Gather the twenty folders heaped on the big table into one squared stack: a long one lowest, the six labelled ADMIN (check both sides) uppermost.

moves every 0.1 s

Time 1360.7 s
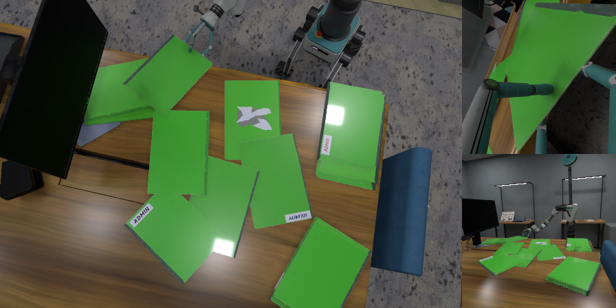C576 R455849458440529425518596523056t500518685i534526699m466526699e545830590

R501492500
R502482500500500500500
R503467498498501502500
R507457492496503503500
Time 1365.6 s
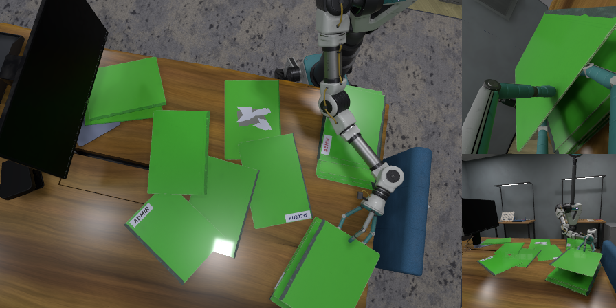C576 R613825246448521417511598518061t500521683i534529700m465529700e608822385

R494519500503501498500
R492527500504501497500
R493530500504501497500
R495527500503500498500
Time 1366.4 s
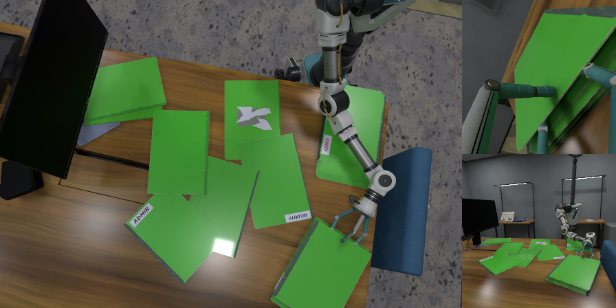C576 R610839246449528419515596523061t500521683i534528700m465529700e608823386

R501500501500500500500
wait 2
Rt500481510i507504500m493504500
Ri511506500m489506500
Rt500481510i514508499m486508499
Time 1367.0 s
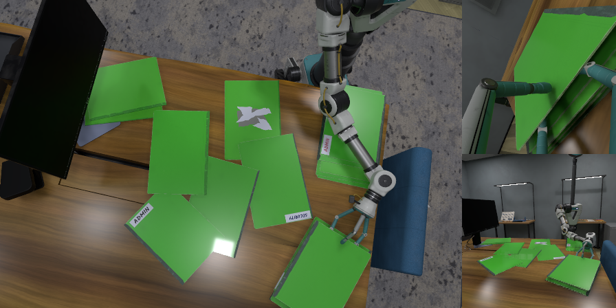C576 R610839246449528419515596524060t500508690i539531700m460531700e608823386

Ri503502500m494504500
Rt500503499i496498500m503498500
Rt500506498i489494501m511494501
Ri487492500m512493500
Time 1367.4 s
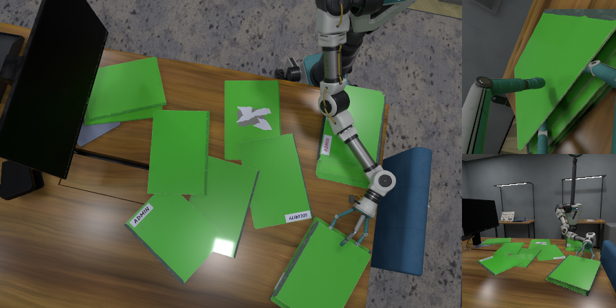C576 R610839246449528419515596524061t500505692i540532700m458533700e608823386

Rt500503499i491494500
Ri498498500
Ri505502500
Ri510505499
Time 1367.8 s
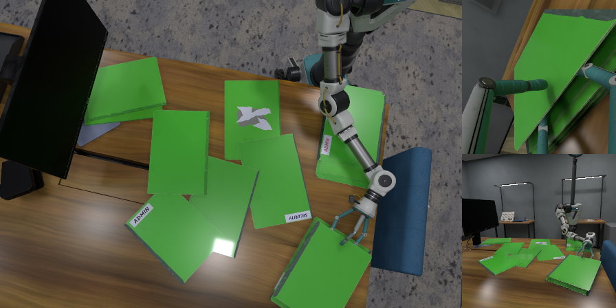C576 R610839246449528419515596524052t500508691i534528700m466528700e608823386

hold
Ri502501500
Ri498499500
R500499501504500497500t500459508i488485500m508488500
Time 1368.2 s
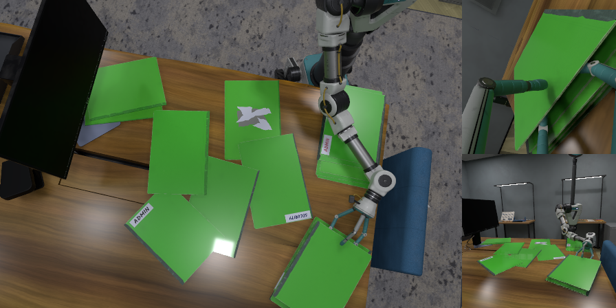C576 R610839246449528419515596524056t500508691i540532699m466529700e608823386

R500497501512500493500i494488500m504490500
R502495504516500490500t500458506i501494500m497492500
R507494509516500490500t500474501i511504500m486500500
R511495515514500491500t500480500i512506500m481504499
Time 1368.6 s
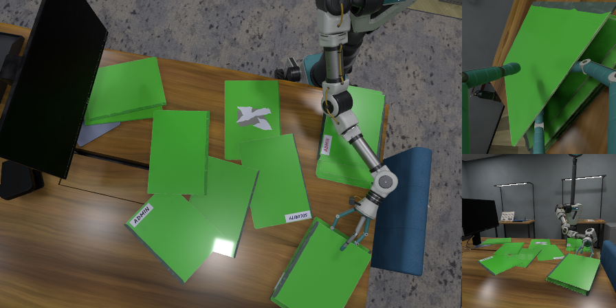C576 R610840247452544424524590537071t500458700i538522699m464519700e611821384

R514493520511500493500m484505499
R514483522510500494500m489505499
R514468522510500494500i501501500m494504500
R511458518509501494500m501502500
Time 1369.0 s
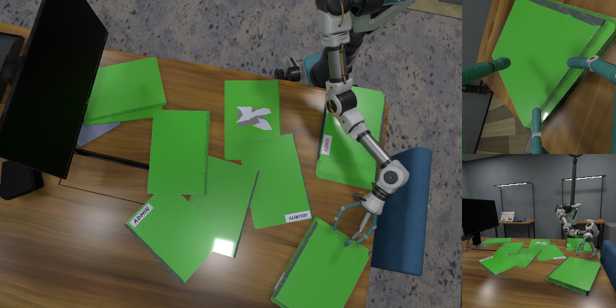C576 R615835254456557431530582548097t500447699i546526699m448526699e615821385

R510459514508501495500m505501501
R506470510506500497500m506500500
R504483506
Rm502500500
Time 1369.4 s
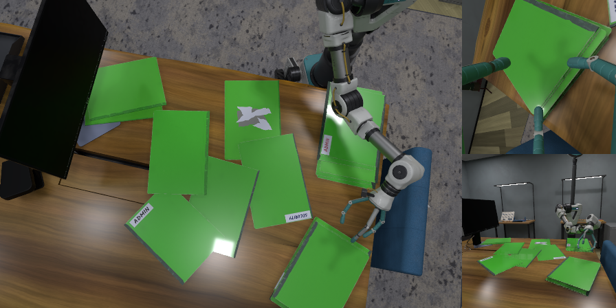C576 R617825258459564435534577554094t500447699i546526699m453527699e618816382

hold
hold
hold
R503493506t500495500i505503500m496503500
R507485511t500489500i510506500m491505500
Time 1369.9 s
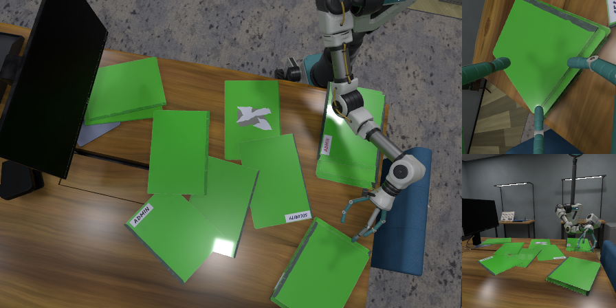C576 R617824258459564435534577555095t500446699i547527699m453527699e619816382

R511477518t500485500i514508500m487508500
R513473521
R512475520500501500500i505503500
R510480516
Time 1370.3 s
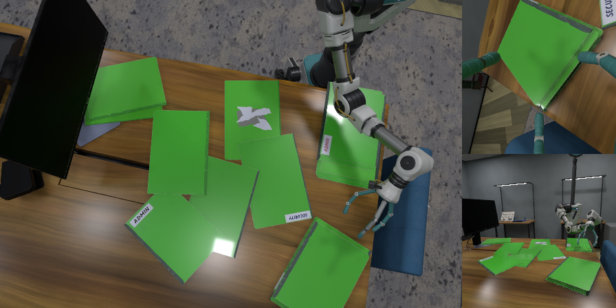C576 R621816264459564435534577554125t500431699i560535700m441535699e621816383

R507488510
hold
hold
hold
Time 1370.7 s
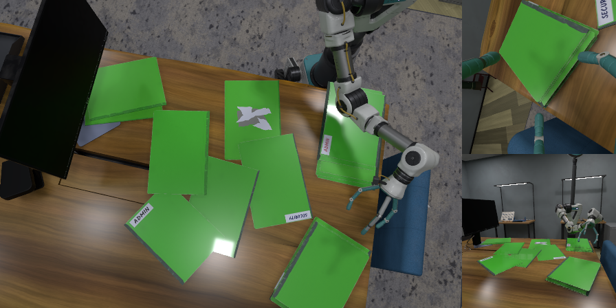C576 R623813266459564436535577554125t500431699i560535700m440535699e622815383

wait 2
R499499501499500500500
R497498499498500500500
R494496498496501500500
R491494496495502500500
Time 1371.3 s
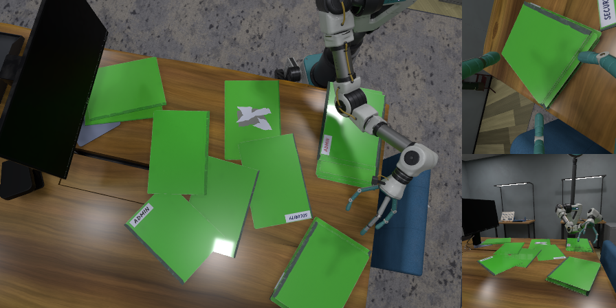C576 R621812265458563434535578552125t500431699i560535700m440535699e622816383

R488493495493503500500e485501495
R485491493491503501500e480502495
R483490492489503501500e475503495
R481488492488503501500e472503495
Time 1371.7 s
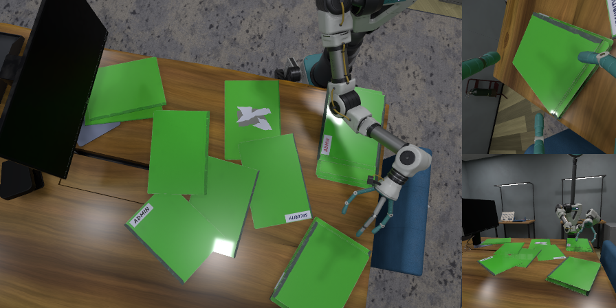C576 R616808262455555430536583542125t500431699i560535700m440535699e616817382

R480487492487503500500e469504495
R479487492485503500500e465504496
R479487492484502500500e461504497
R480487492483501500500e457503498
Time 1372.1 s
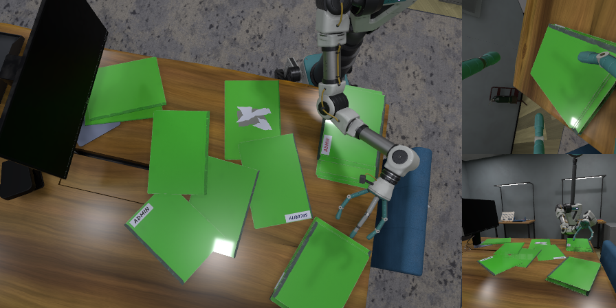C576 R608803259453543423537589526125t500431699i560535700m440535699e605819381

R480489493483500500500e454502499
R481492494483498500500e451501501
R482495496484496500500e447501503
R484499498484495499500e444499505
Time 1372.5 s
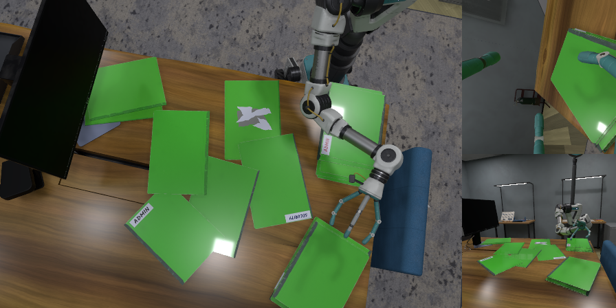C576 R602799256455527415537592509125t500431699i560535700m440535699e588820382

R485503500486493499500e442497508
R485508501487491498500e439494511
R485512503489488498500e437492514
R484516505492486499500e435489517
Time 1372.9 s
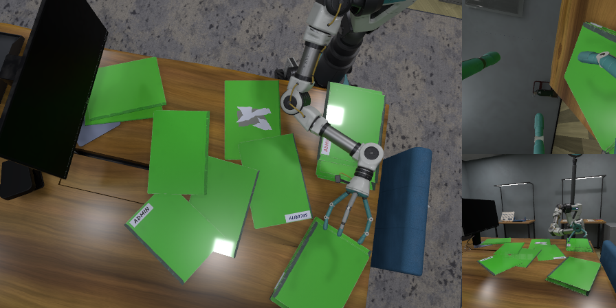C576 R597801255465514408539592500125t500431699i560535700m440535699e568819385

R484517506495483499500e434485520
R484517508497481500500e434481523
R484516511500479501500e434477527
R483514513502477502500e435472529
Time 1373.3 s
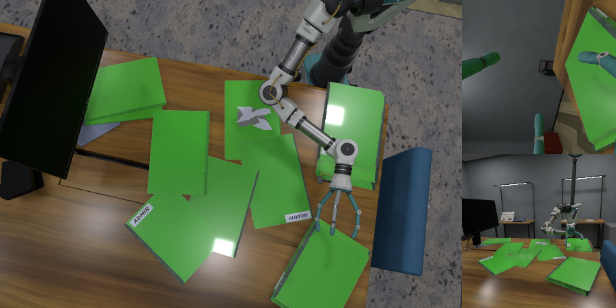C576 R593806257485511402538592505125t500431699i560535700m440535699e546814393

R481513515504476503500e436466531
R477513518505476504500e439461533
R471513520507478505500e442455534
R462514521508479506500e446450535
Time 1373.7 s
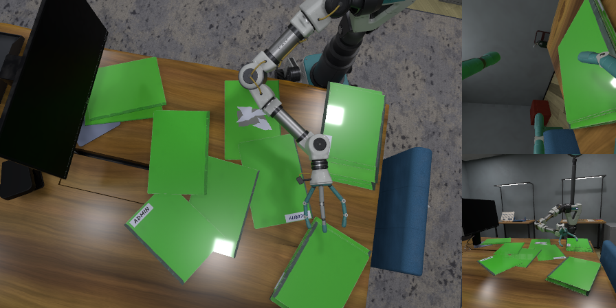C576 R586811263511517402530593520125t500431699i560535700m440535699e525802404

R452514522510482506500e451447535
R442513525511484505500e455442537
R433509529512486504500
R427504533512488503500
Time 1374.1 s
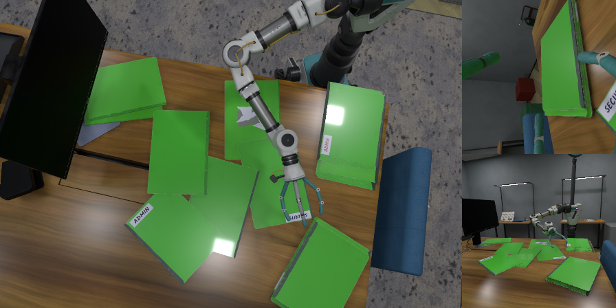C576 R567816271527530409520591536125t500431699i560535700m440535699e510784416

R423497538511490501500
R422490543511492500500
R423484549511493499500
R425478554510494499500
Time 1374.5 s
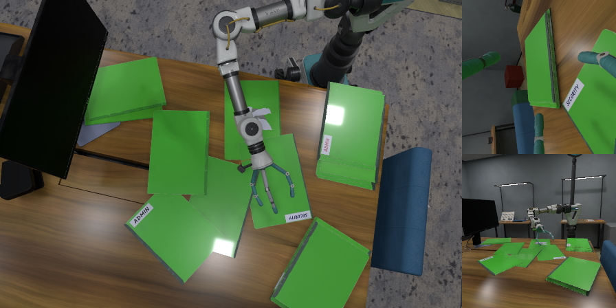C576 R541813285535542416516586549125t500431699i560535700m440535699e501764431

R428474559509495499500e492443547
R430472563508496500500e497446547
R433475567507497501500
R436481571507498503500
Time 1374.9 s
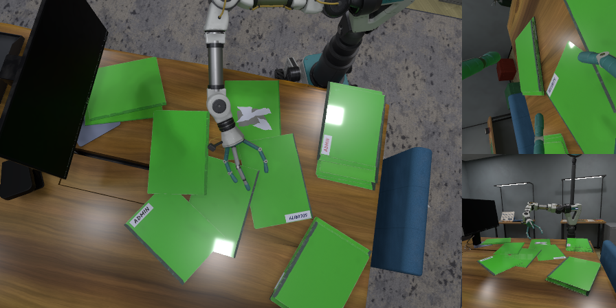C576 R517805306539549422513581557125t500431699i560535700m440535699e499744448

R439488575507498506500
R442495578507499508500e512457544
R444502582507500510500e514460541
R447508585507500512500e516463539
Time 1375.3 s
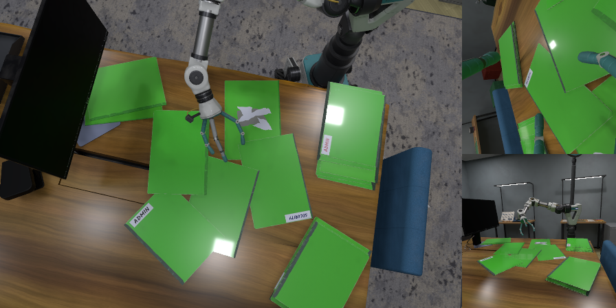C576 R497804333534558426506577564125t500431699i560535700m440535699e502729464

R450511586507500513500e518467537
R455512586507501512500e519470534
R460512585507501511500e520473532
R466511583506501510500e520476530
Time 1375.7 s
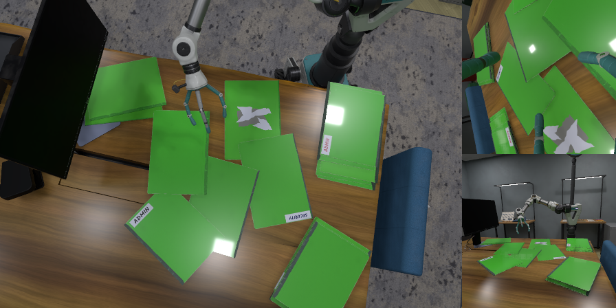C576 R481809362524568431496572569125t500431699i560535700m440535699e509718478

R471509579506501510500e519479527
R476507574505501509500e519481524
R481505568505502507500e518483521
R485504561504502506500e516486517
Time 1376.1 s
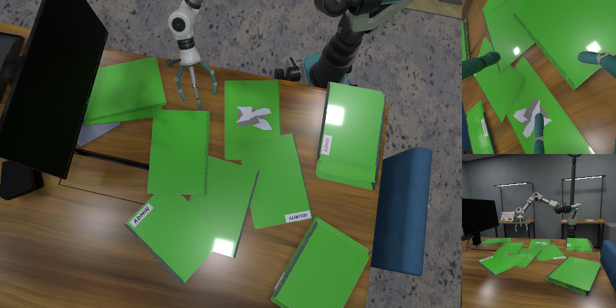C576 R472811386516573434490568573125t500431699i560535700m440535699e516711488

R488503553503501505500e514488514
R492503546503501504500e511491511
R494502538502501503500e509493509
R496501529502501503500
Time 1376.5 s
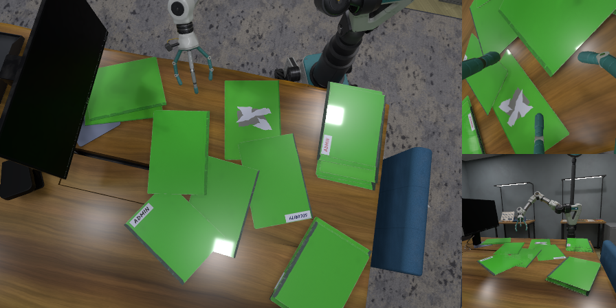C576 R468812402512576436488565575125t500431699i560535700m440535699e521708494

R498501521
R499501513
hold
hold
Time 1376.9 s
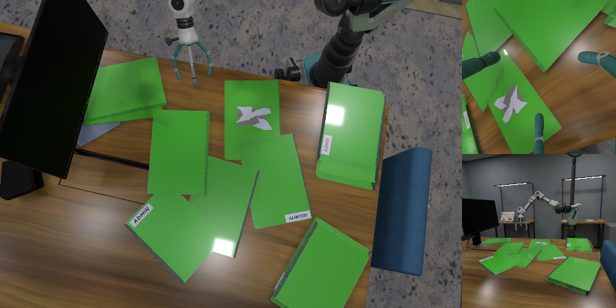C576 R467813406511576436488565575125t500431699i560535700m440535699e523707496

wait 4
R501501499
hold
hold
hold
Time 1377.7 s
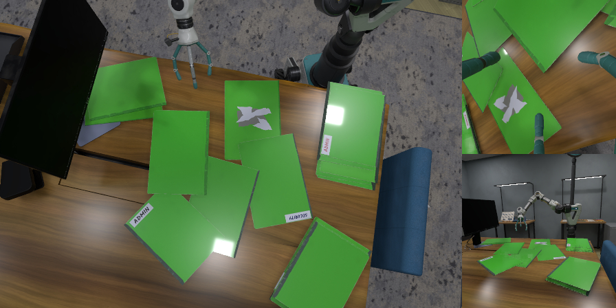C576 R467813406511577436488564576125t500431699i560535700m440535699e523707496

hold
R502500500 B497497500
B491490500
B482480500
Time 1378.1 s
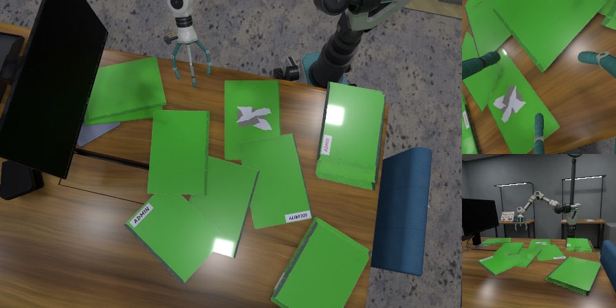C576 R465812408510577437487564576125t500431699i560535700m440535699e521707497

B474470500
B467462500
B462457499
B460454499
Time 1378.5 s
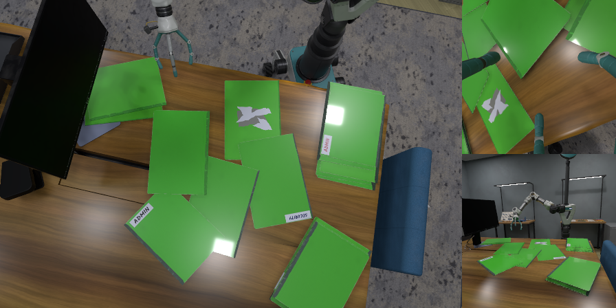C576 R444813420510577437488564576125t500431699i560535700m440535699e502708508

R501500501 B459454500
B461457500
B465462499
B470467499
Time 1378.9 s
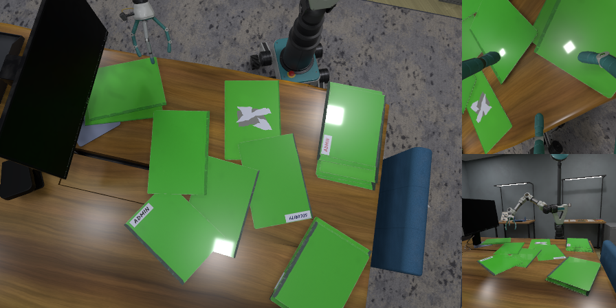C576 R423813434511576436488565575125t500431699i560535700m440535699e481707522

B477475500
B486484500
B494494500
hold
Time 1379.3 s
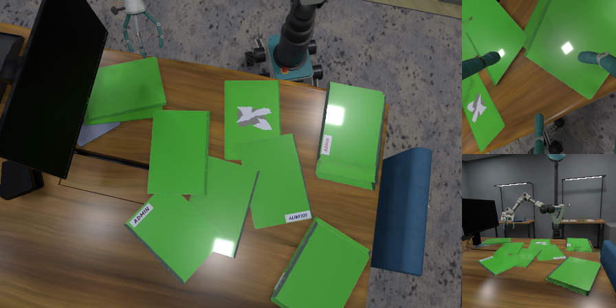C576 R416813438511576436488565575125t500431699i560535700m440535699e473706529

hold
hold
hold
hold
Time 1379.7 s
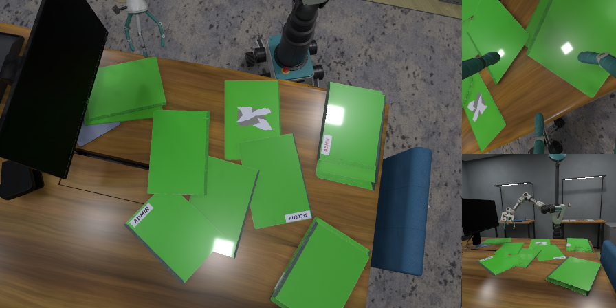C576 R418812438510576436488564576125t500431699i560535700m440535699e474706529

hold
hold
hold
hold
R499505489502500500500
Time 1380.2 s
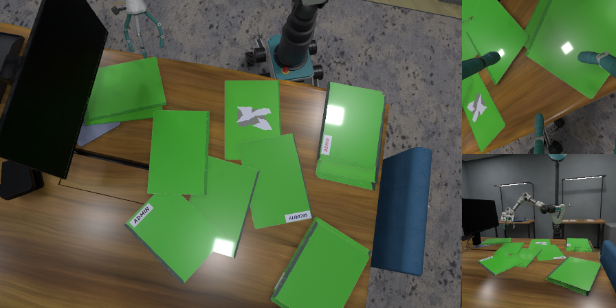C576 R417813438510576436488564576125t500431699i560535700m440535699e473707528

R497511476504500501500
R494517461506500501500
R492521452507500501500
R491523448508500502500
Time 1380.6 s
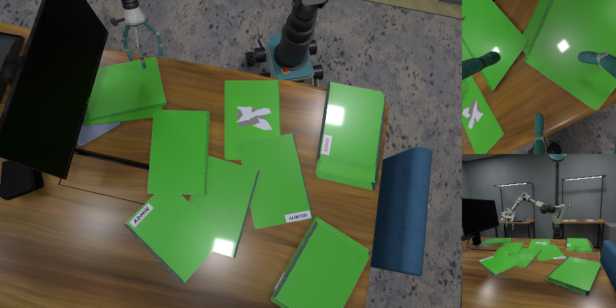C576 R415817428510580441487560579125t500431699i560535700m440535699e467708518

R491524446508500502500
R491524445508500502500
R491523445508501502500e481514435
R491523446508501502500
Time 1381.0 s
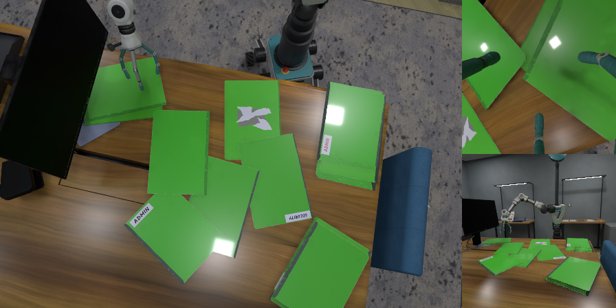C576 R411826410509586449486551585125t500431699i560535700m440535699e460711498

R491523446508501502500
R492524446508500502500
R491524447508500502500
R491523447508500502500
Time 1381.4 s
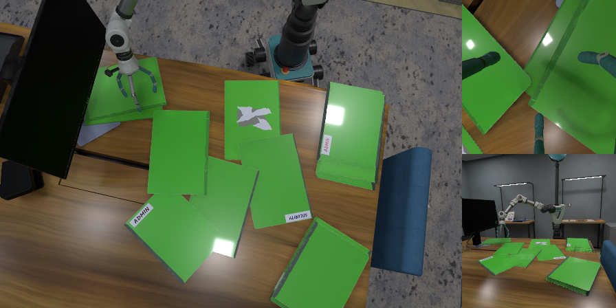C576 R408834391507591458485542589125t500431699i560535700m440535699e457718477

R492523450507500502500
R493523461506498502500
R495523474504496502500
R497521487501495503500
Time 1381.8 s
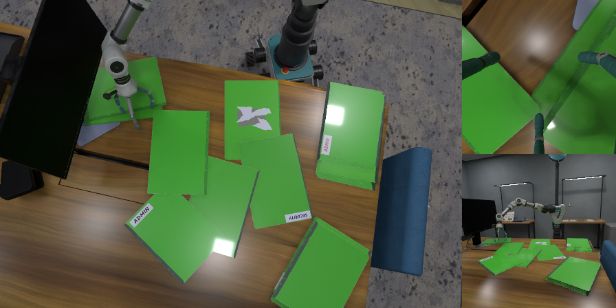C576 R405842377506594466482534592125t500431699i560535700m440535699e455730462

R500517496499494503500e496521492
R501511500e498513496
Re498510497
R502502502500499501500
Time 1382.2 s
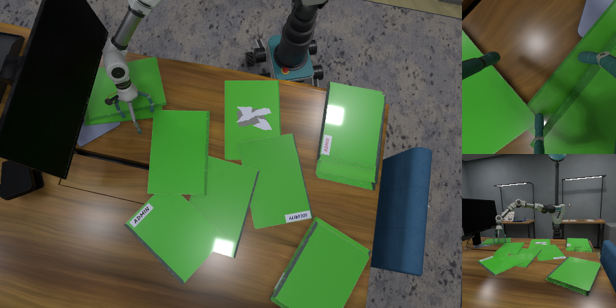C576 R405847375505594466477534591125t500431699i560535700m440535699e454733460

hold
hold
hold
R501501503
R501501505m499500500
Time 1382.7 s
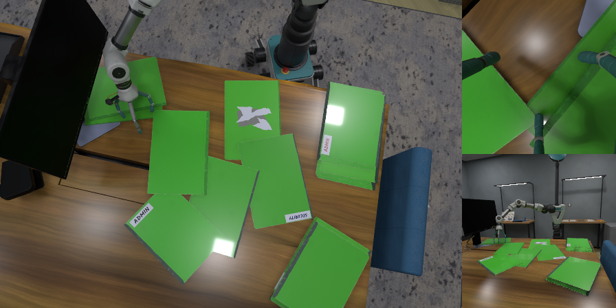C576 R405847376505594466476534591125t500431699i560534700m440534699e454733460

R501501507
R500501509
R500501509i500502500m500501500
hold
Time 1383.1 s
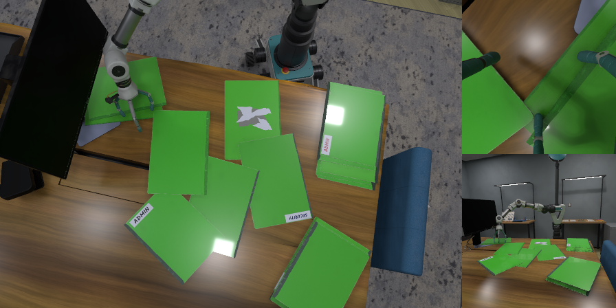C576 R404847378505594466476534591125t500431699i560533700m440534699e454733461

Ri500503500m500502500
hold
hold
R500500511499500499500i500503500
R499500521i500503500
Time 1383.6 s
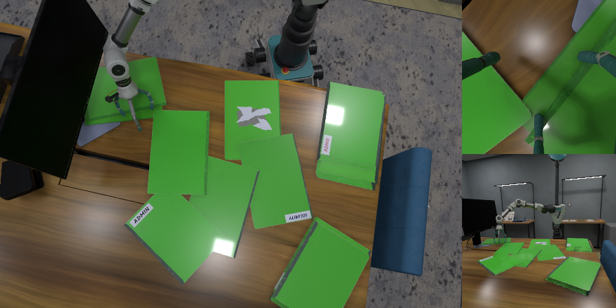C576 R404847379505594466476534591125t500431699i560534700m440534699e454732462

R498500533m500502500
R498501540i500504500
R499501544
R499501545
